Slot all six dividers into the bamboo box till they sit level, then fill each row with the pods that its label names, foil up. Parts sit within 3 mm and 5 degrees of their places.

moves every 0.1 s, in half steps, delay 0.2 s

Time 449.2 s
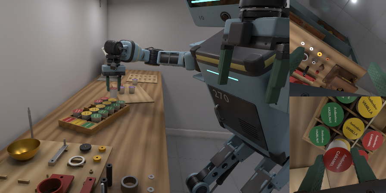C518 R460577500499600499407499464045e510541552 L550527343500600499533499406110e621481317

R427502433
R431502438
R441500445
R453500456
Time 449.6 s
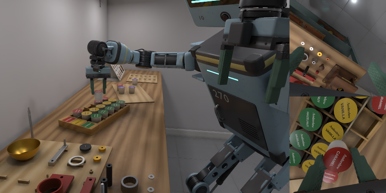C518 R446577486499600500407499464045e501541537 L550527343501600499533499406110e621481317

R463502468500500500500
R479502484
R493500496499500502500
hold
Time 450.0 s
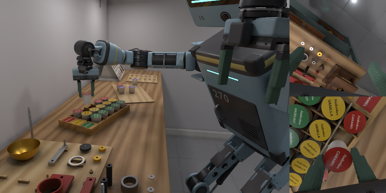C518 R434577476500600500407500464045e495539520 L550527343501600499533499406110e621481317

hold
R498528499
R498556499
R499564502
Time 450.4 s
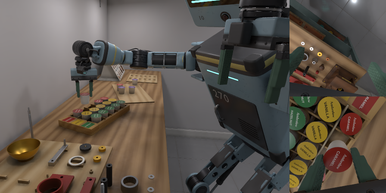C518 R434578475499600499407498464045e495540521 L550527343500600499533499406110e621481317

R501556503
R502544501
R500530500
R500514500
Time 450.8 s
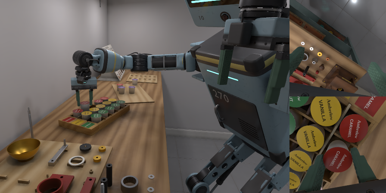C518 R434591476499600499407499464045e496545521 L550527343500600499533499406110e621481317

hold
hold
R500500500500500500515
hold
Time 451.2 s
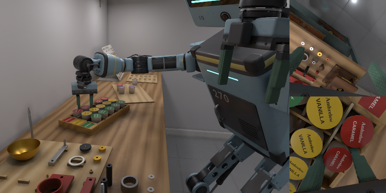C518 R434593476499600499407499464045e496546521 L550527343500600499533499406110e621481317

hold
hold
R500496500
R500480500
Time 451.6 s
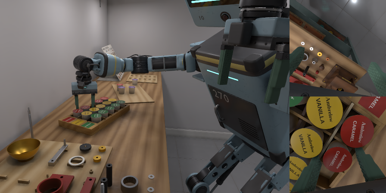C518 R434593476499600499407499464060e496546521 L550527343500600499533499406110e621481317

R501460503
R504442518
R508436539
R516450568
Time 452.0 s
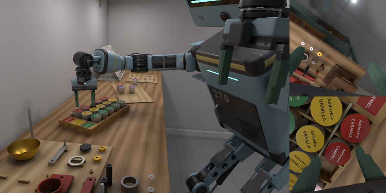C518 R434586477499600499407499464060e496543523 L550527343501600499533499406110e621481317

R523474592
R528490604
R529498607
R527500606
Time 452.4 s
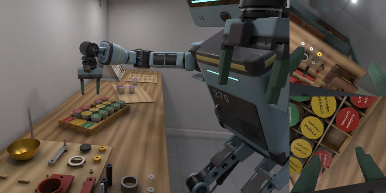C518 R439579495499600499407498464060e502540538 L550527343500600499533499406110e621481317

R528498604
R529500605
R529500607
R527500606
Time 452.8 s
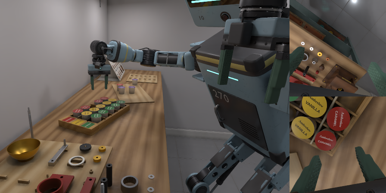C518 R444578515499600499407498464060e509540551 L550527343500600500533499406110e621481317

R527500606
R528500604
R529500605
R529498607
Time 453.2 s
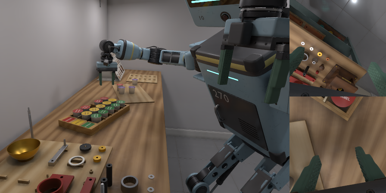C518 R451579542499600499407498464060e523538566 L550527343500600499533499406110e621481317

R529500607
R527500606
R528500604
R525500596
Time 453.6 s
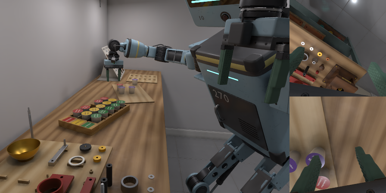C518 R457579565499600499407498464060e533535574 L550527343500600499533499406110e621481317

R524500586
R519500570501500498500
R513500551
R508500527
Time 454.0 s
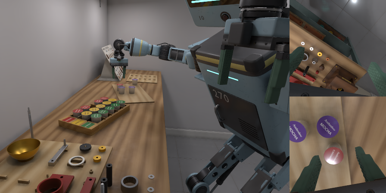C518 R462579584499600499407498464060e539533576 L550527343500600499533499406110e621481317

hold
R500500500500500500500
hold
R500504500
R499524502
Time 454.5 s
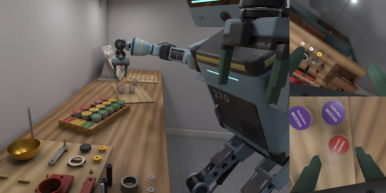C518 R463579587499600499407499464060e539533577 L550527343500600499533499406110e621481317

R499548502
R500558500
R500554500
R500540500
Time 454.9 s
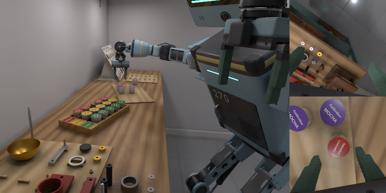C518 R463586587499600499407499464060e539534577 L550527343500600499533499406110e621481317

R500530500
R500516500
hold
hold
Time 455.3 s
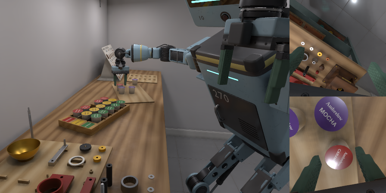C518 R463593587499600499407499464060e539535577 L550527343500600499533499406110e621481317

R500500500500500500482
hold
hold
hold
hold
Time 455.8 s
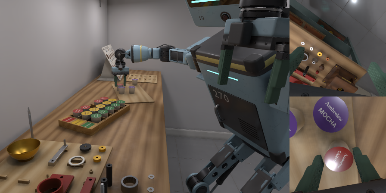C518 R463594587499600499407499464045e539535577 L550527343500600499533499406110e621481317

hold
R500478500
R498456499
R495436488
R493430471
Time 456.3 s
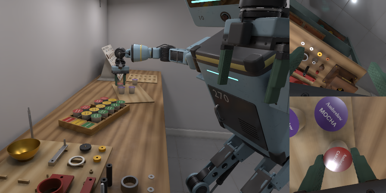C518 R463591587499600499407499464045e539534577 L550527343501600499533499406110e621481317

R485442440
R479464413
R474484397e474502486
R476496394e467502482
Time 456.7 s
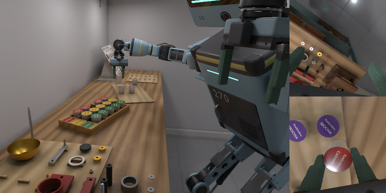C518 R461578578499600499407499464045e538533576 L550527343500600499533499406110e621481317

R475500391e464504478
R474502393e461512472
R472500392499500502500
R474504393
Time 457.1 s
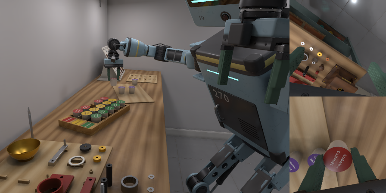C518 R455577555499600499407499464045e531534572 L550527343501600499533499406110e621481317

R474502393
R474500393
R475500391
R477502392
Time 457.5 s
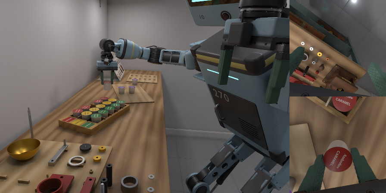C518 R450577531499600499407499464045e520537563 L550527343501600499533499406110e621481317

R476502394e451502439
R476500394
R477500401
R478502411
